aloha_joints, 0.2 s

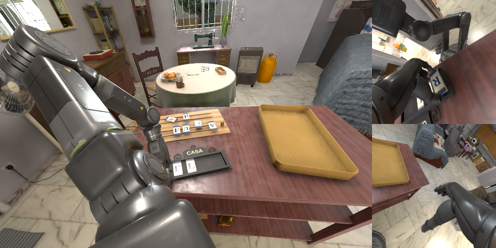R joints 120 32 -71 101 -98 104 -113, 461 -100 1187, 0 0 -100, 100 0 0, 96, tips 15 -12 123, 21 106 124, 4 106 125, -13 107 122, -28 104 102. L joints 34 128 -82 125 -33 55 26, 109 419 842, 18 -7 -98, 35 94 0, 48, tips 14 -4 125, 15 -89 125, 6 -45 63, -10 -42 56, -22 -41 51. Torso joints 242. Base. Head 62 38. Camera 75 78 1340, 32 70 -64, 88 -47 -8
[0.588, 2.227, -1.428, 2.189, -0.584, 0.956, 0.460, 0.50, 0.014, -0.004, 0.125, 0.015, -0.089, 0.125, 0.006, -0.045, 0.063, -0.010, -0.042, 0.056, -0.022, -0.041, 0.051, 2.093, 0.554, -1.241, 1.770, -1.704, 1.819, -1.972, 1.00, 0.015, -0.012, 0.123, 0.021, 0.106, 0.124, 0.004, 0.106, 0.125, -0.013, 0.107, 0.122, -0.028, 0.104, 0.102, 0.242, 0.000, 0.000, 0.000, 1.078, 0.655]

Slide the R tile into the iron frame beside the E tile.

[0.586, 2.220, -1.424, 2.183, -0.584, 0.956, 0.463, 0.34, 0.015, -0.016, 0.125, 0.016, -0.079, 0.126, 0.006, -0.045, 0.063, -0.010, -0.042, 0.056, -0.021, -0.041, 0.051, 2.093, 0.554, -1.241, 1.770, -1.704, 1.819, -1.973, 1.00, 0.015, -0.012, 0.123, 0.021, 0.106, 0.124, 0.004, 0.106, 0.125, -0.013, 0.107, 0.122, -0.028, 0.104, 0.102, 0.242, 0.000, 0.000, 0.000, 1.075, 0.655]
